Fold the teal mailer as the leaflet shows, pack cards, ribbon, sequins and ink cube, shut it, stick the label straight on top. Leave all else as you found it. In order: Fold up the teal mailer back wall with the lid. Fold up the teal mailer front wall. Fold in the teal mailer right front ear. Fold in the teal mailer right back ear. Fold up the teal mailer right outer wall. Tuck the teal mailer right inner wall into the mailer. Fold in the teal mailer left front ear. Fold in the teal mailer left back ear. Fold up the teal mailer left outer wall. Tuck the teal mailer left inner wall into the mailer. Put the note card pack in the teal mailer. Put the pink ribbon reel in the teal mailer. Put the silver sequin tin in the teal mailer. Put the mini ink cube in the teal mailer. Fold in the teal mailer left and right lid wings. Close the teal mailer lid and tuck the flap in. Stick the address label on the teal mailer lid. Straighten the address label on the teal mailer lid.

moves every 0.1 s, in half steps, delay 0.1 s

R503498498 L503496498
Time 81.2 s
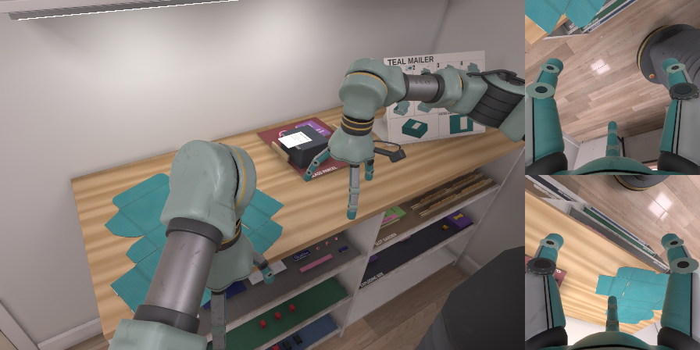C539 R548621389500600500415500447142t500418647i571541647m429541647e617572400 L488619318500600500585500553142t500582647i571459647m429459647e483583252

B500502500
B501509499
L502498499 B503518498
B504528498
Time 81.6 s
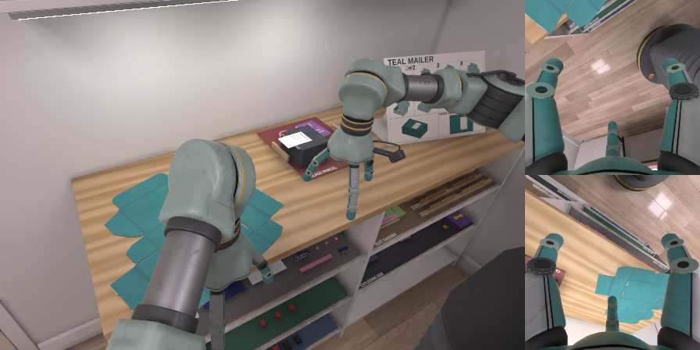C539 R547621389500600500415500447142t500418647i571541647m429541647e616572399 L487618318500600500585500553142t500582647i571459647m429459647e482583252

B505537498
B506545497
B508551496
B508556495
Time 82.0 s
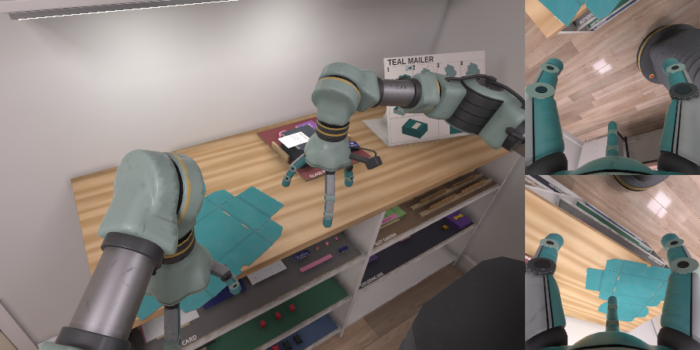C539 R532621383500600500415500448142t500418647i571541647m429541647e604572393 L472619312500600500585500552142t500582647i571459647m429459647e469583247

B509560495
B509563495
B509564495
B509564495
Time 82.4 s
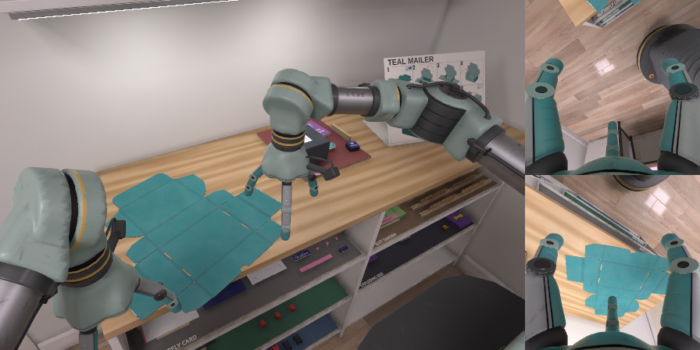C539 R514621375500600500414500449142t500418647i571541647m429541647e583572384 L452619306500600500586500551142t500582647i571459647m429459647e446583240

R504496500 B509563495
B509560495
B508554495
B507548496
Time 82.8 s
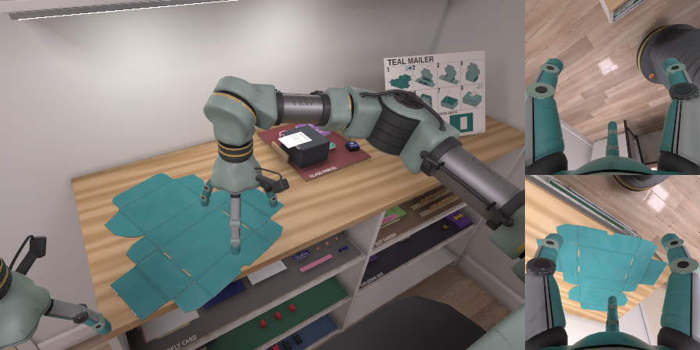C539 R488621365501600500413500450142t500418647i571541647m429541647e561572374 L426619297500600500587500550142t500582647i571459647m429459647e422583232

B505542497
B504534497
B503525498
B503515499
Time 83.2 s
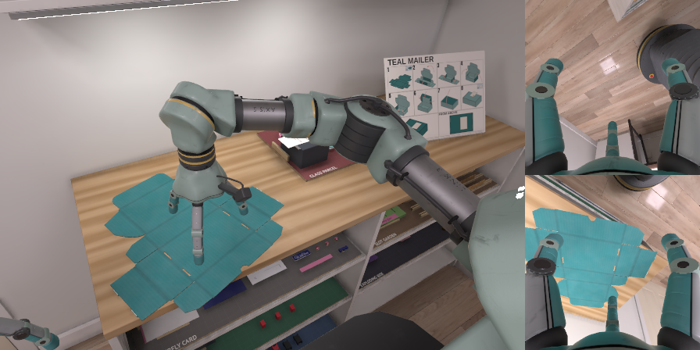C539 R475621360501600500413500451142t500418647i571541647m429541647e546571368 L413619292500600500587500549142t500582647i571459647m429459647e405583227

hold
hold
hold
hold
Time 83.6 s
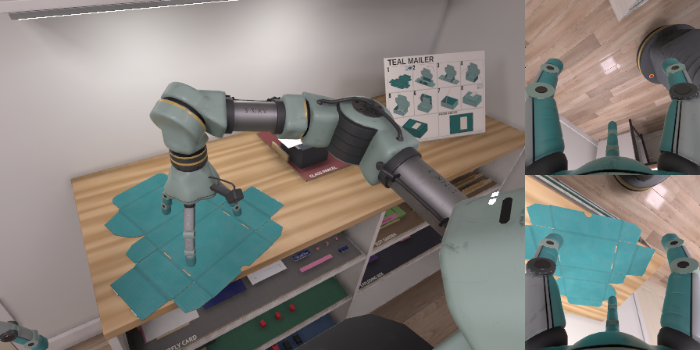C539 R473621360500600500413500451142t500418647i571541647m429541647e543571366 L410619292500600500587500549142t500582647i571459647m429459647e401583226

hold
hold
hold
hold
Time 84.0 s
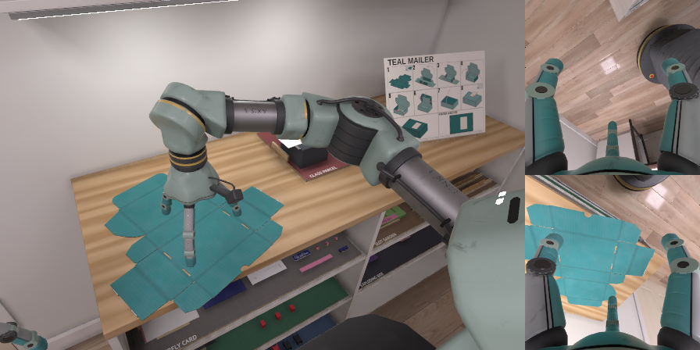C539 R472621359501600500413500451142t500418647i571541647m429541647e542571366 L409619291500600500587500549142t500582647i571459647m429459647e402583226

L504496500
R503502498 L503502498
R502516499e494520497 L502516499e499520503
R501530497e494536497 L502530499e500534504
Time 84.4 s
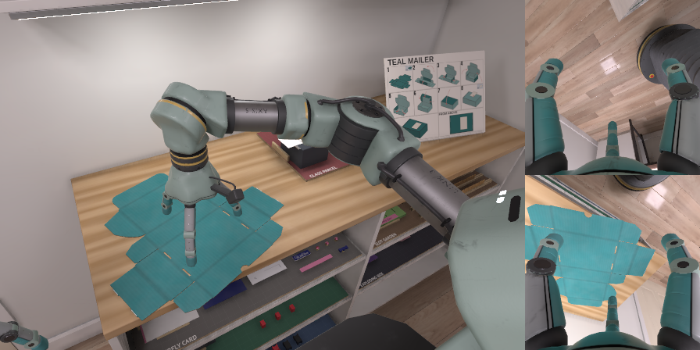C539 R472622359500600500413500451142t500418647i571541647m429541647e542571366 L409619291500600500587500549142t500582647i571459647m429459647e401583226

R502540499e495544496 L502538499e498542505
R503530498e496536497 L502530499e500536504
hold
hold
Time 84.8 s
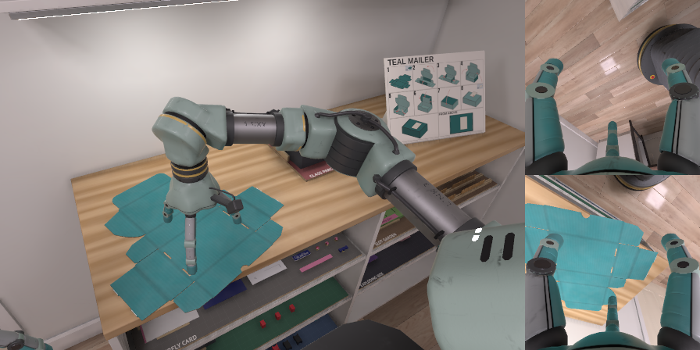C539 R472628359501600500413500451142t500418647i571541647m429541647e542577366 L409625291500600500587500549142t500582647i571459647m429459647e402589226

hold
hold
hold
R505500520501504506500t500504500i497498500m503498500 L506498510502488499500t500496500i496502500m504502500
R507500544502510512500t500512500i490494500m510494500 L509498520505472497500t500488500i489506500m511506500
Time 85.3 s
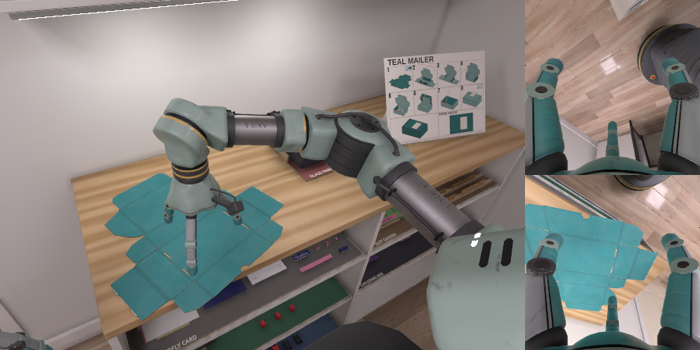C539 R472628359500600500413500451142t500418647i571541647m429541647e542578366 L409625291500600500587500549142t500582647i571459647m429459647e402590226

R511500581502518524500i490494500m510494500 L514498538508450493500t500488500i490506500m510506500
R513500609503524533500t500509499i491495499m509495499 L518498552511432491500t500490500i491506500m509506500
R518502637503530542500t500506500i491495500m509495500 L520500564513416486500t500494500i491506500m509506500
R518502655501534547500t500505500i490495500m510495500 L521502573513406483500t500495500i490505500m510505500
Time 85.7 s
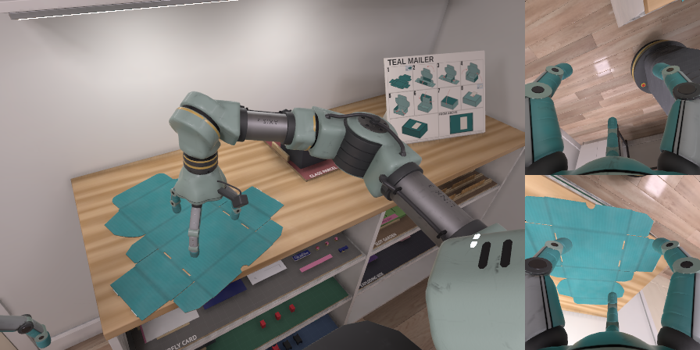C539 R473628369491600501410492458122t500431647i559534647m441534647e548581370 L410625296503600504575496566121t500569647i559466647m440466647e401591229

R518502667499536551500t500506500i490494500m510494500 L523502577513400479500t500495500i490505500m510505500
R519502668498536554500t500507500i490494500m510494500 L521502578512398477500t500494500i490505500m510505500
R518504671495536553500t500508500i496498500m504498500 L521502578510398474500t500492500i496502500m504502500e505552562
R520504670494536554500t500508500i496498500m504498500 L521502578509398472500t500492500i496502500m504502500e509556569
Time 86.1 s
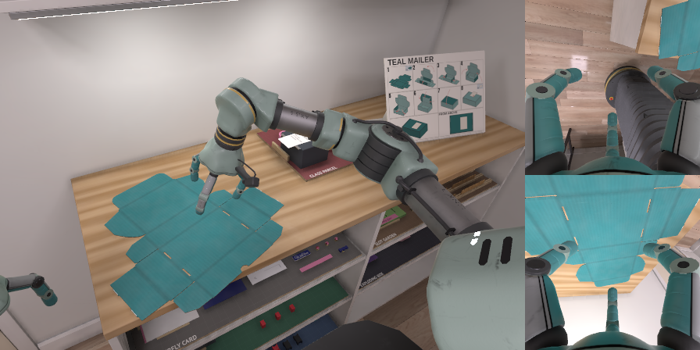C539 R474628394466594504409468475098t500439647i548527647m452527647e561590376 L414626308508599513531485594099t500562647i548472647m452472647e401597237

R520506670489534554500t500508500 L524502579507400468500t500491500
R520514666489532554500t500503500i490494499m510494499 L524502579506400467500t500497500i490506499m510506499e513548564
R517538640490526547500t500499500i499499500m501499500 L524502579504402463500t500501500i499501500m501501500e515544558
R513562605492520534500t500504500i496497500m504497500 L523502577503402461500t500499500i497502500m503502500e517544559
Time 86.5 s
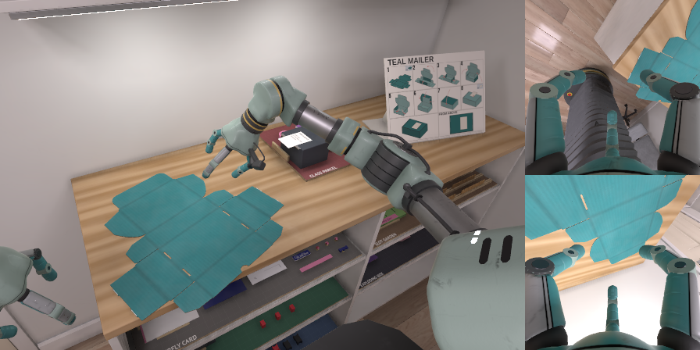C539 R476629421442581508419442494084t500448647i542525647m458525647e566599377 L417627321514596524475480595084t500552647i542475647m458475647e402605247

R508572560496512521500t500503500i504502500m496502500 L523502577501402458500i504498500m496498500e521548562
R504566528t500502500 L521502578500404454500e523546561
R504544507 L522502580499404453500e526546563
L524502579497406449500t500499500e526540559
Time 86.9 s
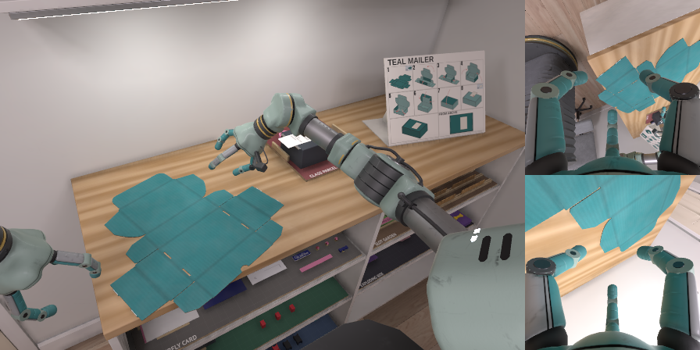C539 R477639435431572511428430503083t500450647i542524646m458524647e564607376 L420627334520592534427490568084t500551647i542475647m458475647e405612255

R503504496501500502500 L524502579496408447500e530540561
L524500579495410446500e530536557
L522502580494412444500e532536558
L522502580492412440500e533534555
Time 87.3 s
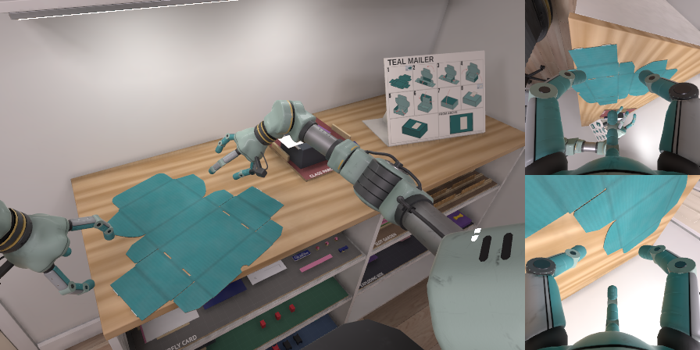C539 R477642435430571511429430503085t500450647i544525646m456525646e564609376 L423628345525587542405512530085t500551647i544475646m456475646e409618264

L522502580491414439500e536534556
L523502577489416435500e534528552
L523502577488418433500e538528555
L523508577488422433500e536528548
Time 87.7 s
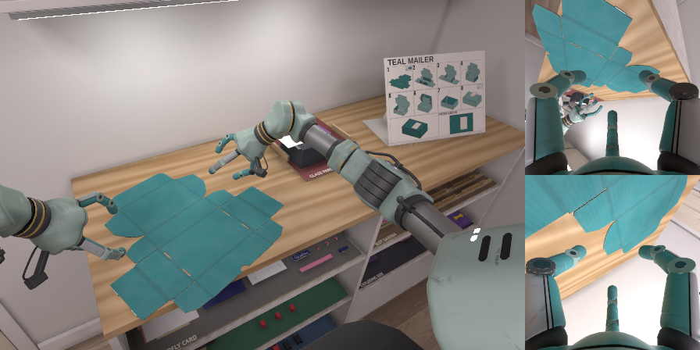C539 R477642435430571511429430503085t500450647i544525646m456525646e564609376 L426628360530580552414546479085t500551647i544475646m456475646e414623273

L519532567489432440500e540542539
L517558555490446450500
L510572534493464467500
L507566517
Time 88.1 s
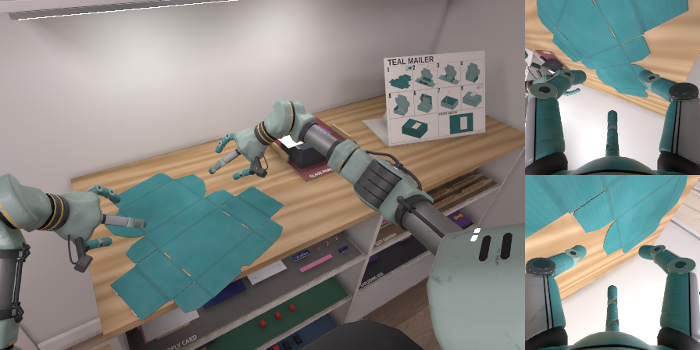C539 R477642435430571511429430503085t500450647i544525646m456525646e564609376 L429632371534572560448568448085t500551647i544475646m456475646e420629279

L503544505
L502522499
hold
hold
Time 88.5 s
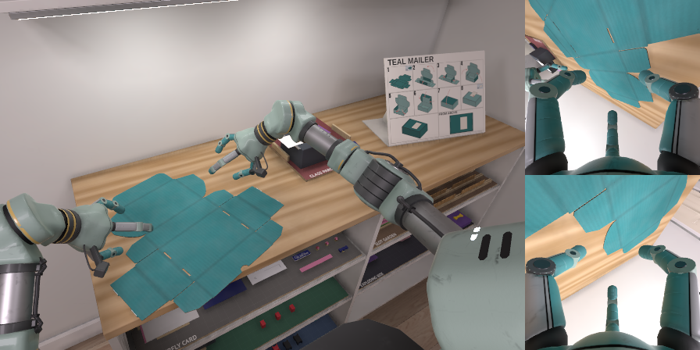C539 R477642435430571511429430503085t500450647i544525646m456525646e564609376 L430641374535571561458570443085t500551647i544475646m456475646e423635278

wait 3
R502496495 L503496498
R502494492 L503494496
hold
hold
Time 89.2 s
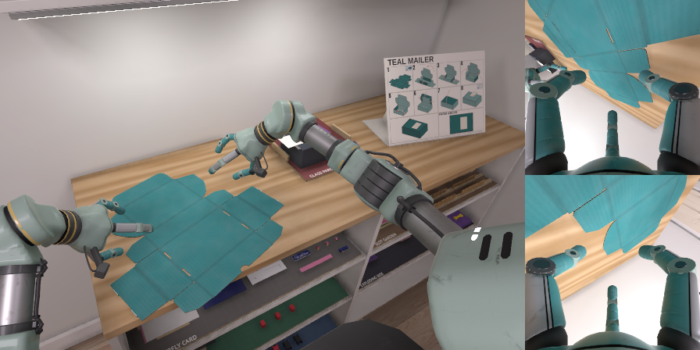C539 R477642435430571511429430503085t500450647i544525646m456525646e564609376 L430641374535571562458570443085t500551647i544475646m456475646e423635278

L503496498
hold
hold
R502514495 L503516501
R502532495 L503534501
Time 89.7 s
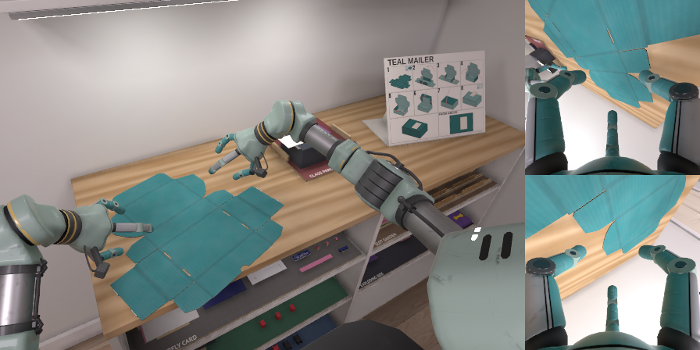C539 R477642435430571511429430503085t500450647i544525646m456525646e565609376 L430641373534571562458570443085t500551647i544475646m456475646e423635278

R499550494 L504552503
R500552496 L504556503
R500544496 L502546503
R502532495 L503536501
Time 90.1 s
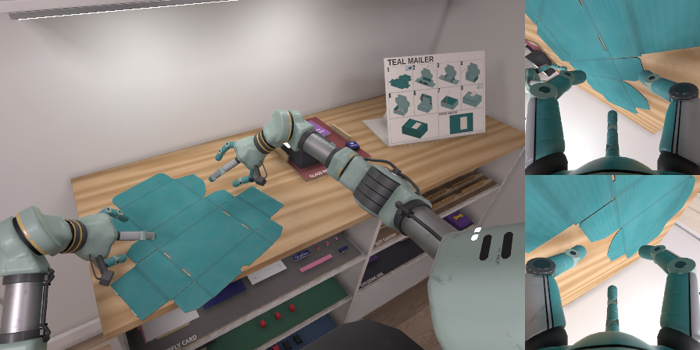C539 R476649435430571511429430503085t500450647i544525646m456525646e564612375 L430649374535571561458570443085t500551647i544475646m456475646e425639277

R502522495 L502524499
R503518496 L501518497
L501512497
R501508497500502500500 Lt500502500
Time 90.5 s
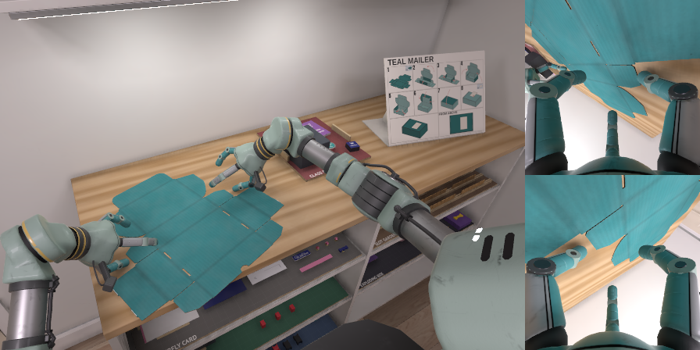C539 R476653434430571511429430503084t500451646i544525646m456525646e564615374 L430653374534571562458570443083t500548647i544475646m456475646e426641276

L503506501499500498500t500504500
Rt500496500 L503506501t500505500
Lt500506500
Rt500495500 Lt500507500
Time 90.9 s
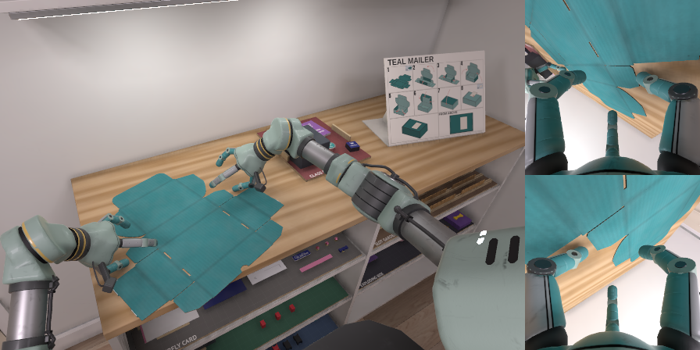C539 R476653435431571512429430503083t500453646i544525646m456525646e564615374 L430653374534571561458570443082t500547646i544475646m456475646e426641276

R500502491t500494501 L505504502t500508501
R497500483 L511502503
R499498473t500493501 L518500504t500509501
R500496468 L524500505
R510498465498496501500 L526500506t500508501
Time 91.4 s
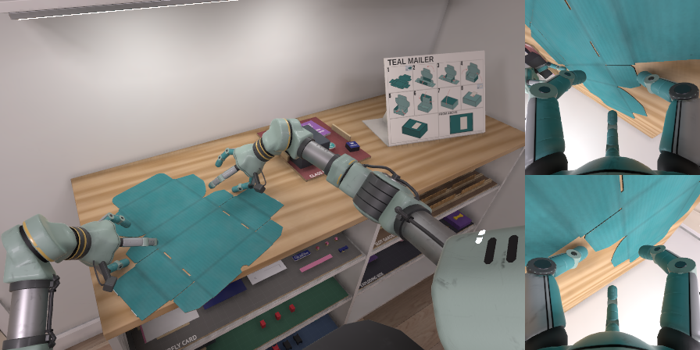C539 R476653433431571512429430503083t500451646i544525646m456525646e565616374 L431653374534571561458570443084t500549646i544475646m456475646e426641277

R525498463498490501500t500494500 L526500501t500508501e503502501
R539500460498484501500t500494500 L527502499502504499500e499500498
R553500456500478500500 L527502494501508497500
R560502452500476500500 L527504491501512497500
